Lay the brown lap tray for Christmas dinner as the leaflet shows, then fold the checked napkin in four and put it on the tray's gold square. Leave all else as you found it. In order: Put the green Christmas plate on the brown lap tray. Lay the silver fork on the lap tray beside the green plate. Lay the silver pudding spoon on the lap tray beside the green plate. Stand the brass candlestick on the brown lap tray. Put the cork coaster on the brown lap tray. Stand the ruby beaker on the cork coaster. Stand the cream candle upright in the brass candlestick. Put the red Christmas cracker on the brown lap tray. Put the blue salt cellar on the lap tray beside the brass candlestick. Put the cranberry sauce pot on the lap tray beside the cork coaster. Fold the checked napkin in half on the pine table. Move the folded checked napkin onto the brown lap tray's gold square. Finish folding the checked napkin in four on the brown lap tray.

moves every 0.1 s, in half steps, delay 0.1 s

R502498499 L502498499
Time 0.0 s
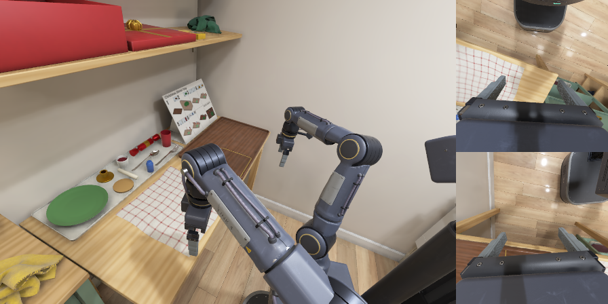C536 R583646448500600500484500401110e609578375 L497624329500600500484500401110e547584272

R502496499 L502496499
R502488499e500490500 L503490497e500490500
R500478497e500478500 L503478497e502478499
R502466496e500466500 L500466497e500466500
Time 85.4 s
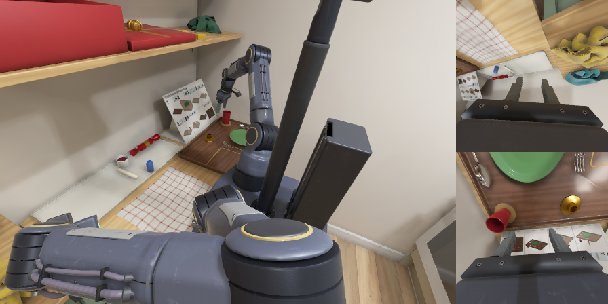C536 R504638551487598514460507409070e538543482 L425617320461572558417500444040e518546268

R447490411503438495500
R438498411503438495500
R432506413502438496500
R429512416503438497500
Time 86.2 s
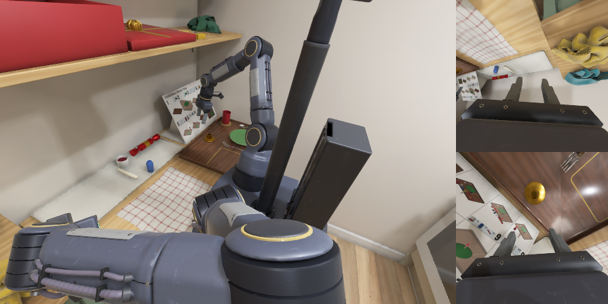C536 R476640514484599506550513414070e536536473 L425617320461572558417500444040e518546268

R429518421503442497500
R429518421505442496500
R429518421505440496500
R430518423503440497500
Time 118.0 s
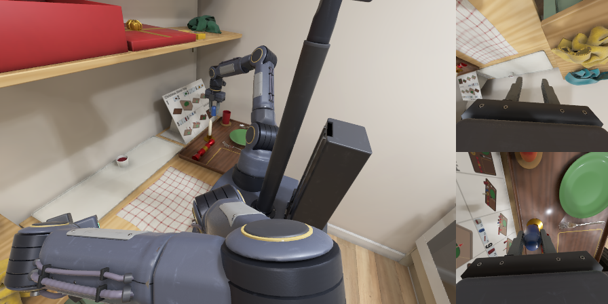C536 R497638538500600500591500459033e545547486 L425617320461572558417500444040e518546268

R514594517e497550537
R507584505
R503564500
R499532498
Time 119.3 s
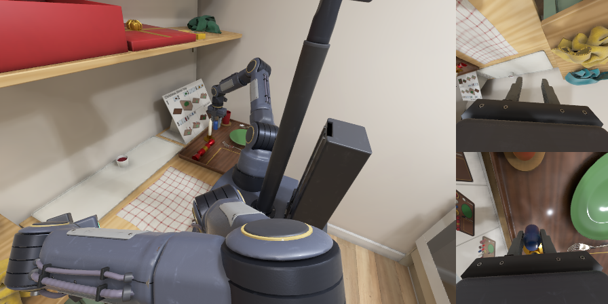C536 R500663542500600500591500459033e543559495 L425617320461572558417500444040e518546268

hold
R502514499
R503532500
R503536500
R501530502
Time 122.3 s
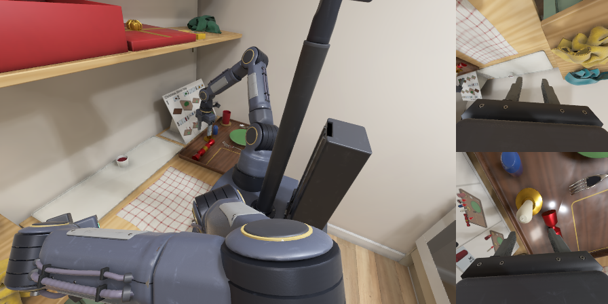C536 R481658511496600499574502433068e535547485 L425617320461572558417500444040e518546268

R411498434497528505500
R412498439498528504500
R411496437498528504500
R411496437498528504500e440514483
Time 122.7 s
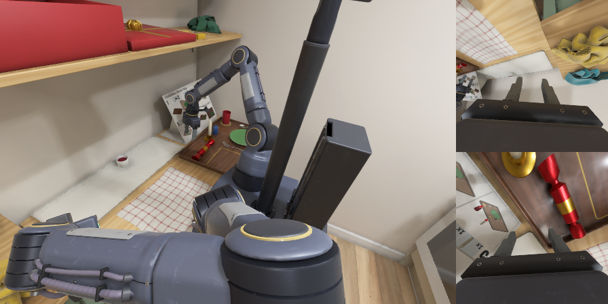C536 R463658497493600498559503419068e523547481 L425617320461572558417500444040e518546268

R412498439498528504500
R412498439498528504500
R412496439497528505500
R413496440497528505500
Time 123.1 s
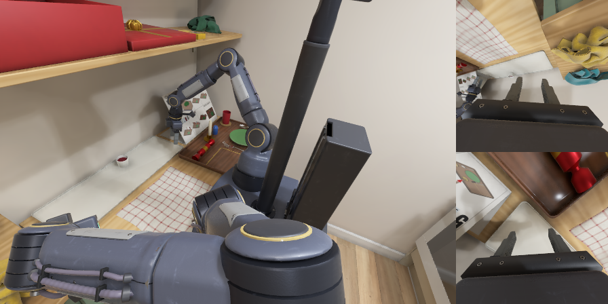C536 R443658484490600499540503409068e509550476 L425617320461572558417500444040e518546268

R415496442498528504500
R411496440498528504500
R412498441498526504500
R412498439498528504500
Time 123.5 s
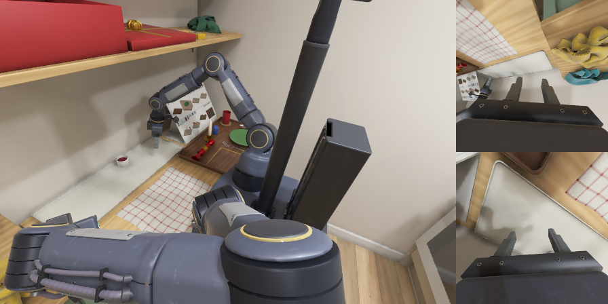C536 R423657471487599500520502402068e495554468 L425617320461572558417500444040e518546268

R413496440498528504500
R413496440498528504500
R411498440498528504500
R419498443498526504500
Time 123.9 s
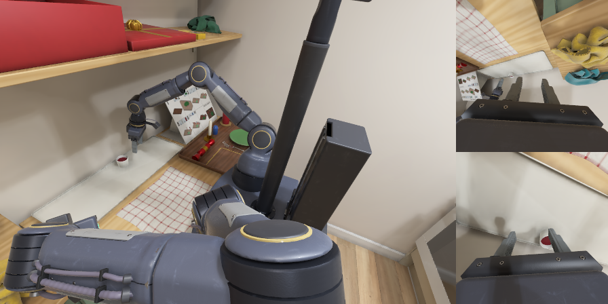C536 R404657458485599501499501400068e482562456 L425617320461572558417500444040e518546268

R432498453498522504500
R462496475
R489498494500504503500
R501498502
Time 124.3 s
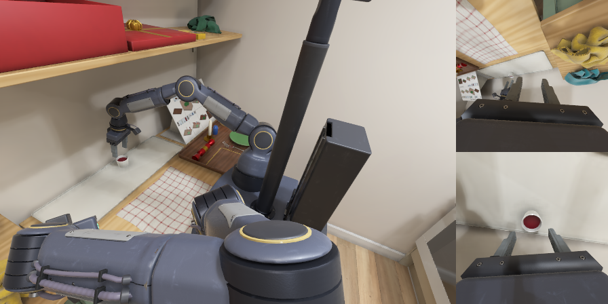C536 R390657448484599503484500401068e473572446 L425618320461572558417500444040e518546268

hold
hold
hold
R503498503
R504498505
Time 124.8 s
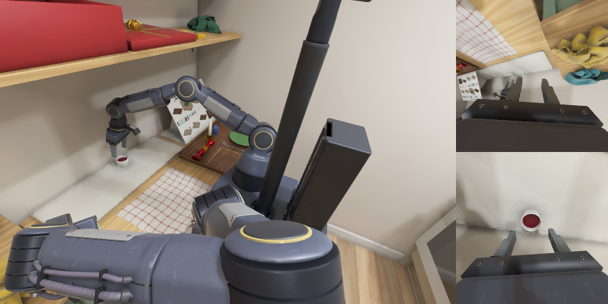C536 R389657448483598503484500401068e473571446 L425618320461572558417500444040e518546268

hold
hold
hold
R503522500
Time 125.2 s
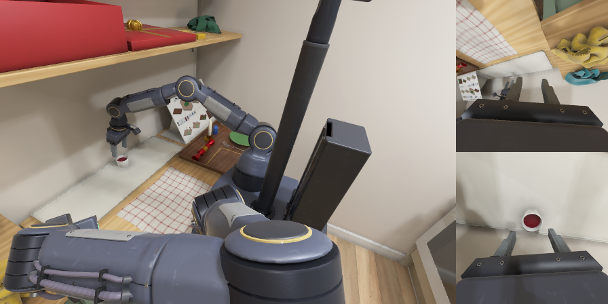C536 R390657448483598503484500401068e473571446 L425618320461572558417500444040e518546268

R502544499
R504556499
R503548500
R503542500
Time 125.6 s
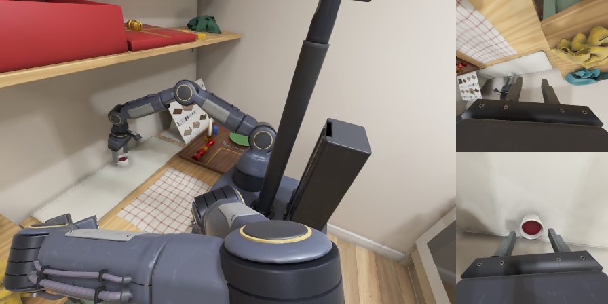C536 R390666448483599503484500401068e472575446 L425618320461572558417500444040e518546268

R503536500
R501520502
R503506503
hold
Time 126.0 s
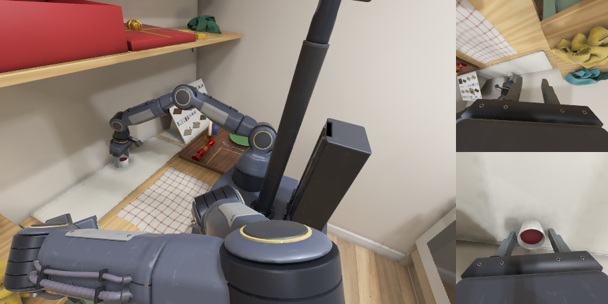C536 R390672448483598503484500401068e470580446 L425618320461572558417500444040e518546268

R503498500
hold
R503498500500498500500
R503498500500498500497
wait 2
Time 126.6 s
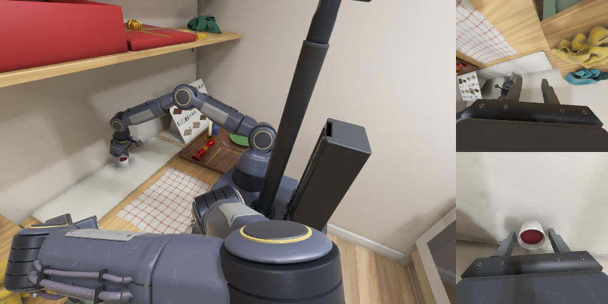C536 R390672448483599503485500401068e470580446 L425618320461572558417500444040e518546268

hold
hold
R501498502500500500497
hold
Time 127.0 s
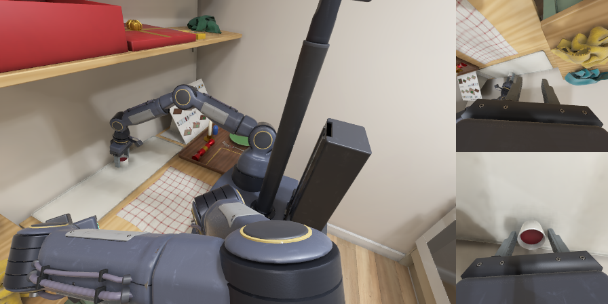C536 R390672448483599503485500401062e470580446 L425618320461572558417500444040e518546268

R503498500500500500497
hold
R501498502498500501497
hold
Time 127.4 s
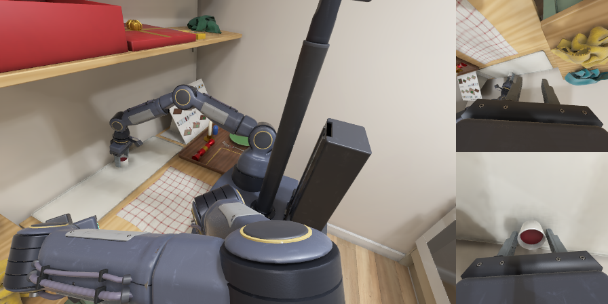C536 R390672448483599503485500401056e470580446 L425618320461572558417500444040e518546268

R501498502500500500497
R503498500
R503498500500500500497
hold
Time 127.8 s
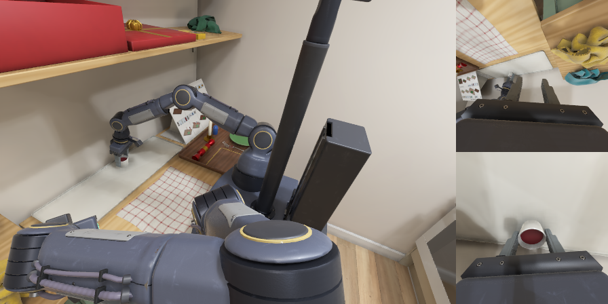C536 R390672448483599502485500401053e470580446 L425618320461572558417500444040e518546268

hold
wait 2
R503466500
R507434505501502502500
R521426521501504502500
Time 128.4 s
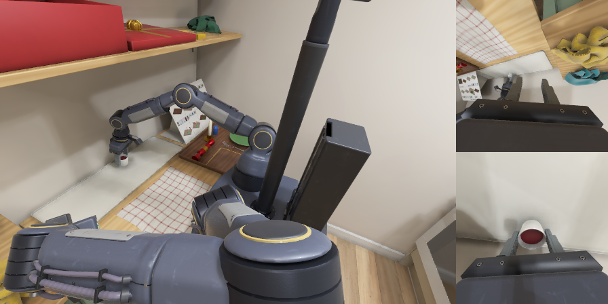C536 R390668448483598502484500401053e471578447 L425618320461572558417500444040e518546268

R543440540500508500500
R556448555500510500500
R561458558500512500500
R563462560500512500500
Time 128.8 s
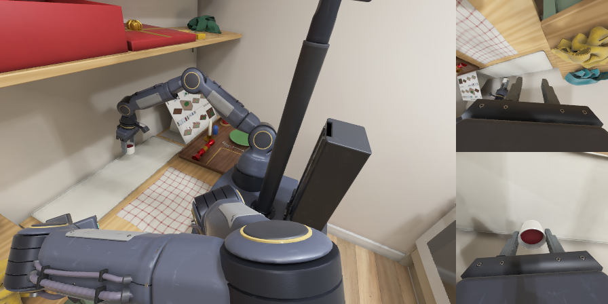C536 R399656457483598504478500402053e478565451 L425618320461572558417500444040e518546268

R563464560499512498500
R563464560499512498500
R565462560500512500500
R564462558500512500500e553462531
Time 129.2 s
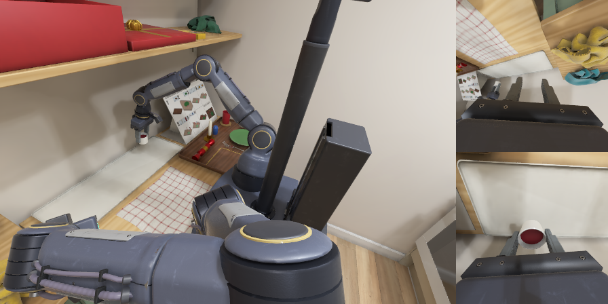C536 R412648470483598505469500405053e489554458 L425618320461572558417500444040e518546268

R561464558500512500500
R563466560500512500500
R564468558500510500500
R564472561500512500500
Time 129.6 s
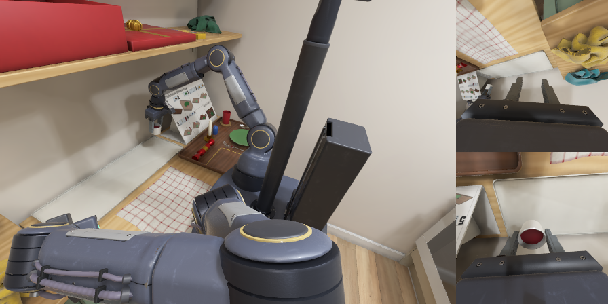C536 R425641482484598507461500408053e501546463 L425618320461572558417500444040e518546268

R565476563500512500500
R565480563499512498500
R567484561499512498500
R568488563502512499500
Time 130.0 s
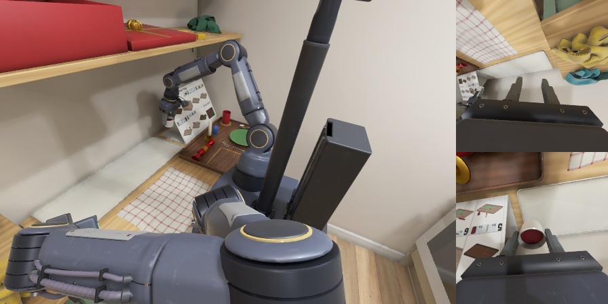C536 R439636496484598508453499412053e512541467 L425617320461572558417500444040e518546268

R569492564502514499500
R567498561500514500500
R565502563500512500500
R566506564500512500500
